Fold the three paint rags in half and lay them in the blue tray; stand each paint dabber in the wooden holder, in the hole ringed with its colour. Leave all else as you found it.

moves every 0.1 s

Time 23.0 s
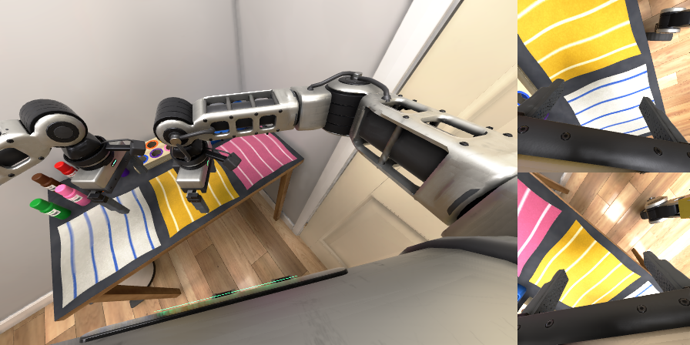C555 R469602308500600500501500400110e544546316 L420602307500600500500500400110e381549250 E488555

B531503582
B530503581
B529502578
B528502575
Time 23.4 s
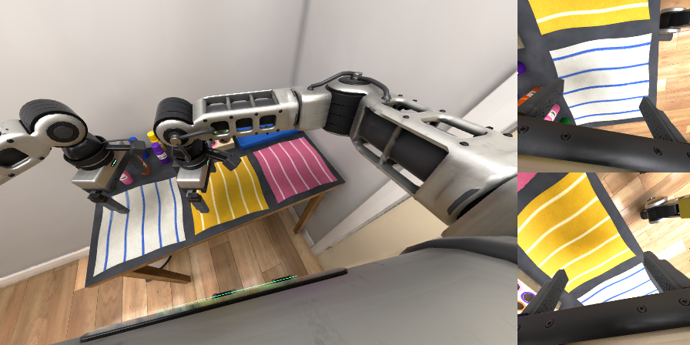C555 R469602308500600500501500400110e544546316 L420602307500600500500500400110e381549249 E488555

B527502572
B525501568
B524501563
L501500500 B522501558
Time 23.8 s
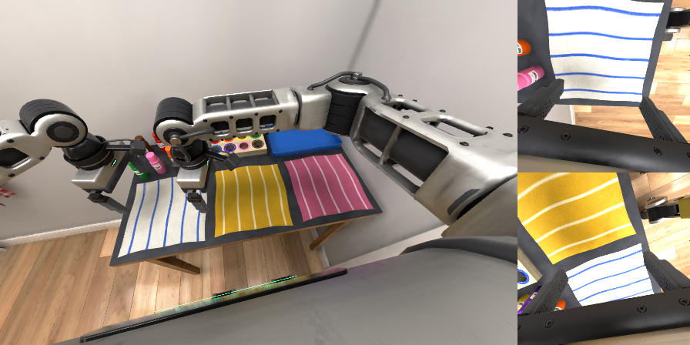C555 R469602308500600500501500400110e543546316 L420602307500600500500500400110e381549249 E488555

B520501553
B517501547
R501500500 B515501540
B513500534
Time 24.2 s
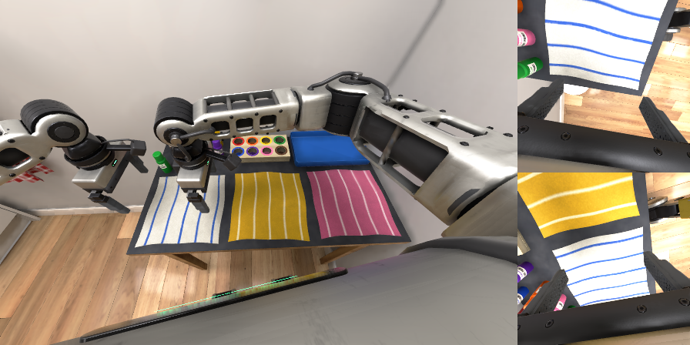C555 R469602308500600500501500400110e542546317 L421602307500600500500500400110e381549248 E488555

B510500527
L501500500 B508500521
B505500514
R501500500 L501500501
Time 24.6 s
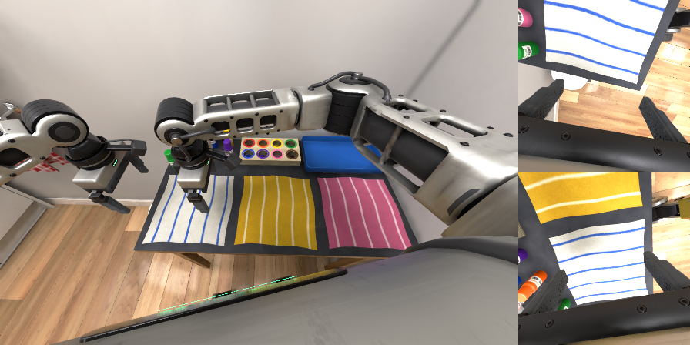C555 R469602308500600500501500400110e541546318 L421602307500600500500500400110e380550248 E488555

hold
hold
hold
R500504501500500500496 L500504501500500500496
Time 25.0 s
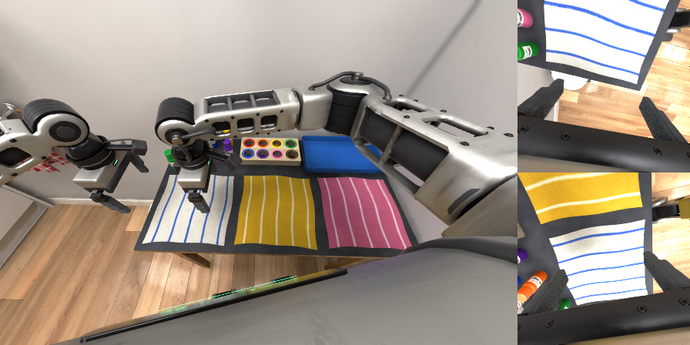C555 R470602308500600500501500400110e541546318 L421602308500600500500500400110e380550248 E488555

R501509501500500500484 L500509502500500500484
R502516502500501500500 L501517503500501500500
R503523504500501500487 L501522505500501500487
R503527505500501500500 L501526506500501500500
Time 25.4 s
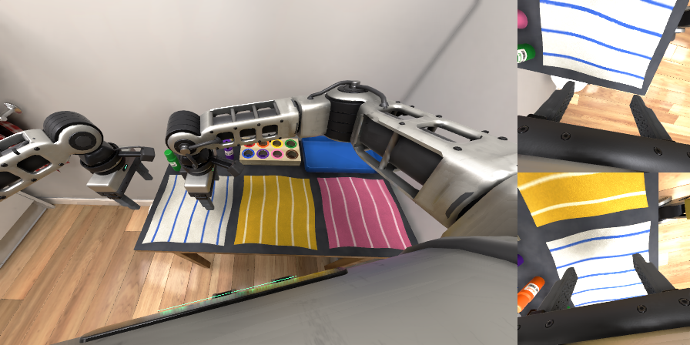C555 R470610309500600500500500400081e542549318 L421610309500600500499500400081e381552249 E488555

R503527504500501500488 L501527506500501500488
R503527504500501500500 L501528505500501500500
R503528504500501500487 L501528506500501500487
R503528504500501500500 L501528506
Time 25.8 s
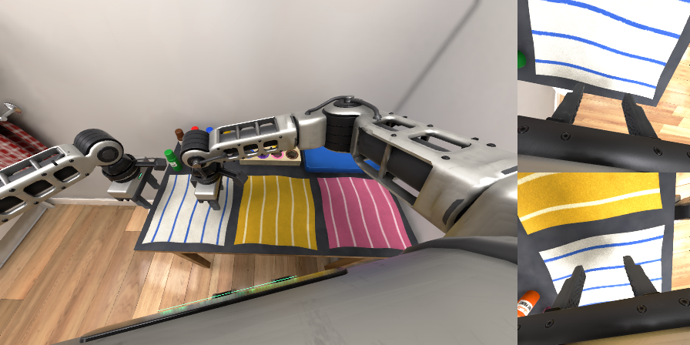C555 R472622311500600500498500400056e543555316 L422622312500600499498499400056e384557251 E488555

R503527504500501500488 L501527506501501500488
R503526504500501500500 L501526505
R502524504500501500496 L501525505500501500496
R502519503 L501519504
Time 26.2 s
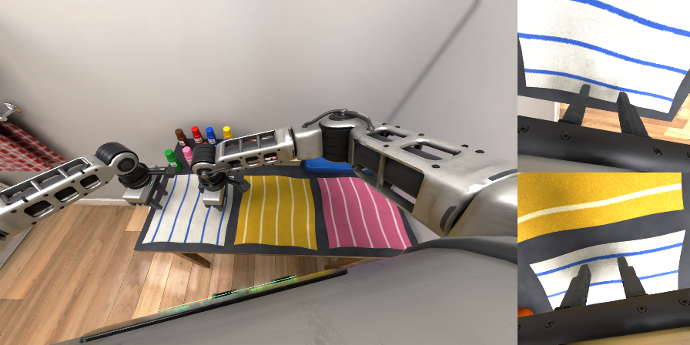C555 R473633312500600500497500400040e543560314 L422633314500600499496499400040e387562253 E488555

R501512502 L500511503
R501505500 L500504501
L500501500
R500500500
hold
L500500500
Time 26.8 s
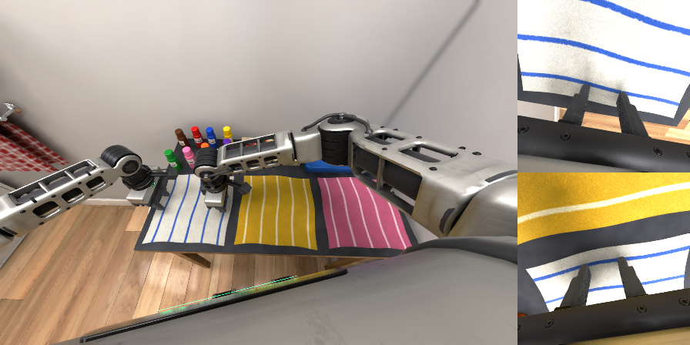C555 R473635313500600500496500400040e543561313 L422635315500600500496500400040e388563253 E488555

R500501500 L500501500
R500502500 L500503500
R500503500 L500504500
R500503500 L500504500
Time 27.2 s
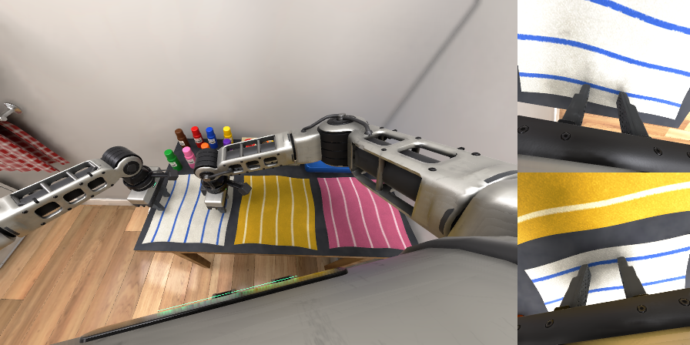C555 R473636313500600500496500400040e543562313 L422636315500600500496500400040e389564253 E488555

R500503500 L500503500
R500503500 L500503500
R500503500 L500503500
R500503500 L501503500
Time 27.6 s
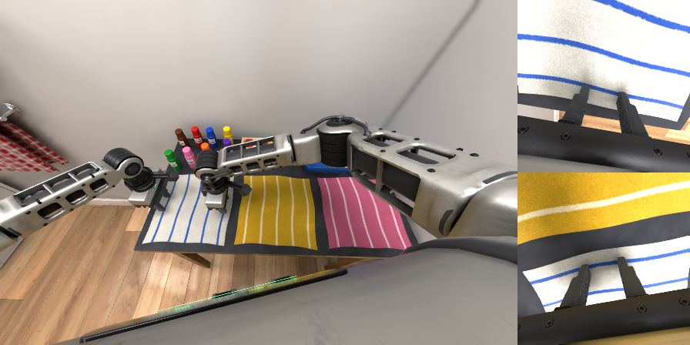C555 R473637313500600500496500400040e542562313 L422638315500600500496500400040e389564253 E488555

R500503500 L501503500
R500503500 L500504500
R500503500
L500503500
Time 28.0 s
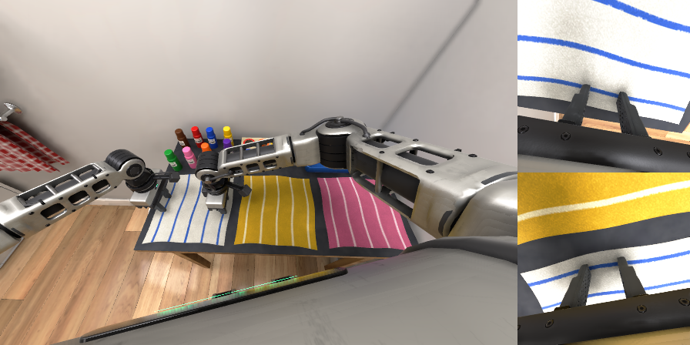C555 R473639313500600500496500400040e542563312 L422639315500600500496500400040e389565253 E488555

R500502500
R500503500 L500503499
R500504500
R500504500500501500493 L500503500500500500493
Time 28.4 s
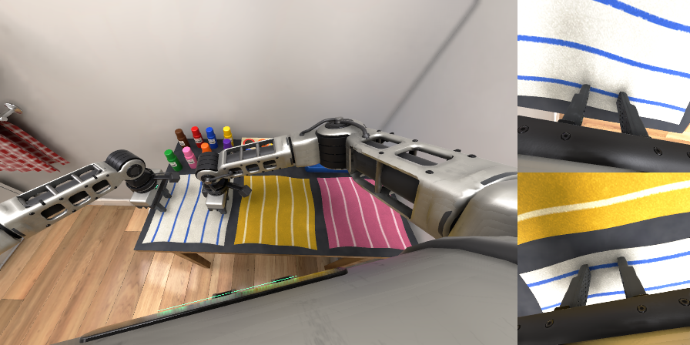C555 R473639313500600500496500400040e542563312 L422639315500600500496500400039e389565254 E488555

hold
hold
R500503500
R500503500500500500495 L500502499500500500495
hold
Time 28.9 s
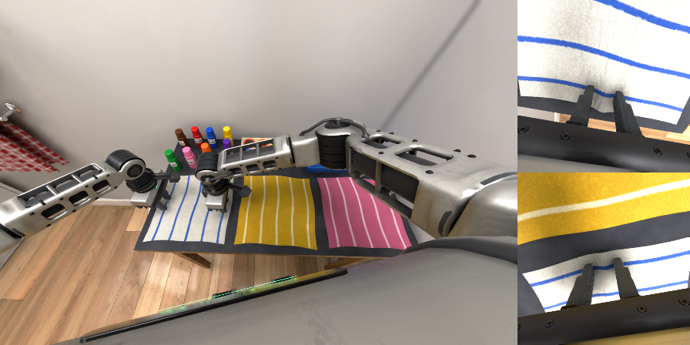C555 R473639313500600500496500400029e542563312 L422639315500600500496500400029e389565253 E488555

R500503500500500500494 L499503500500500500494
hold
R500503501500500500494 L499502500499500500495
hold
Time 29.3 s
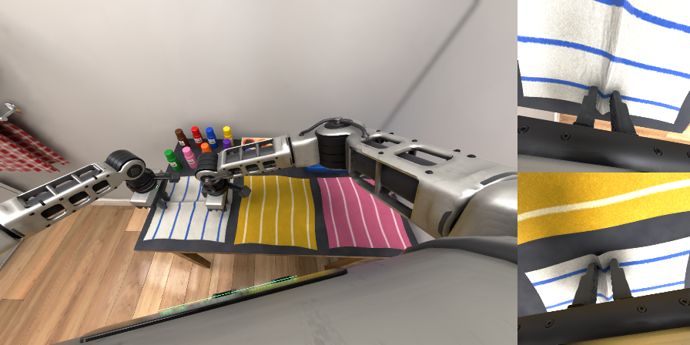C555 R473639313500600500496500400019e542563312 L422639315500600500496500400019e389565254 E488555

R500503501500500500495 L500503500500500500494
hold
R501503501500500500495 L500503499500500500496
hold
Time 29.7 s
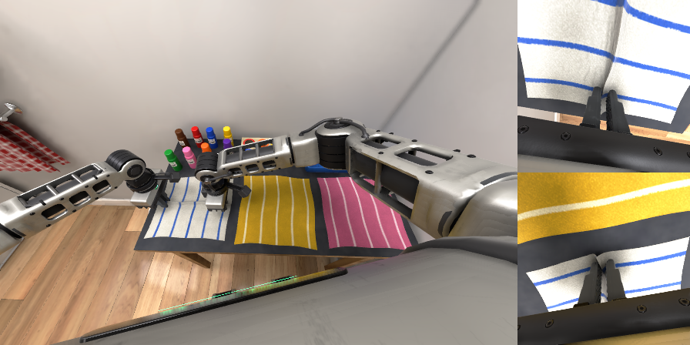C555 R473639313500600500496500400009e542563312 L422639315500600501496501400009e389565254 E488555

R501503501500500500497 L499503499499500499497
hold
R501503501500500500495 L499502500500500500495
hold
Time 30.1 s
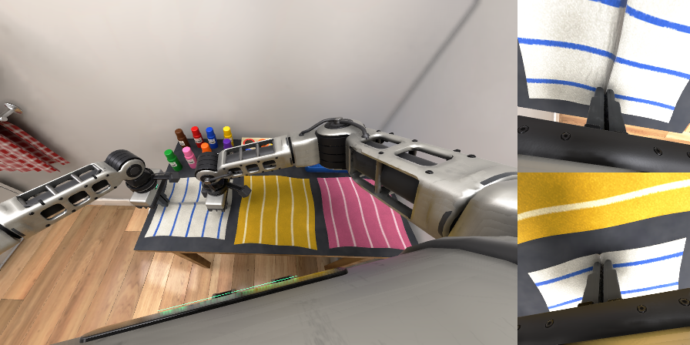C555 R473639313500600500496500400002e542563312 L422639315500600500496500400002e389565253 E488555

L500503500
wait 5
R501500501 L499500500
R501496501 L499495500
R500488501 L500487500
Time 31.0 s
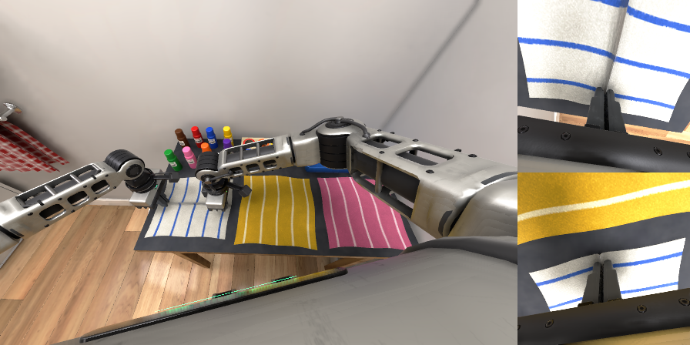C555 R473638313500600500496500400002e542563312 L422638315500600500496500400002e389564253 E488555

R500480500 L500480500
R500477500 L500477500
R500476500500501500500 L500476500499500500500
R500476500 L500476500
